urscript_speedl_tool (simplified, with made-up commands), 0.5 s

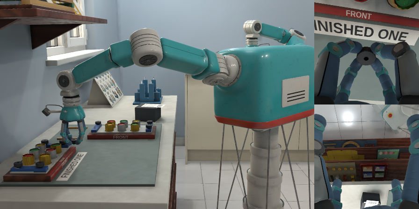R 477 199 1831, 0 100 0, -77 0 -63, 126, tips 0 -73 123, 72 0 123, 0 72 123, -72 0 123. L -296 365 1197, 0 100 1, -77 -1 63, 21, tips 0 17 122, 18 0 122, 0 -18 122, -17 0 122. Base. Camera 457, 0 20 98, 100 2 0

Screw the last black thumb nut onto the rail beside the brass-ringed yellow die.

right: speedl(in_tool([0.000, 0.000, 0.000, 0.00, 0.00, 0.00]), a=5)
right: rq_move(0)
right: set_thumb([0.000, 0.000, 0.000])
right: set_index([0.000, 0.000, 0.000])
right: set_middle([0.000, 0.000, 0.000])
right: set_ring([0.000, 0.000, 0.000])
left: speedl(in_tool([-0.203, 0.144, -0.001, 0.01, 0.00, -1.82]), a=5)
left: rq_move(243)
left: set_thumb([0.000, -0.002, -0.002])
left: set_index([-0.004, 0.000, -0.002])
left: set_middle([0.000, 0.004, -0.004])
left: set_ring([0.004, 0.000, -0.002])
set_base([0.000, 0.000, 0.000])
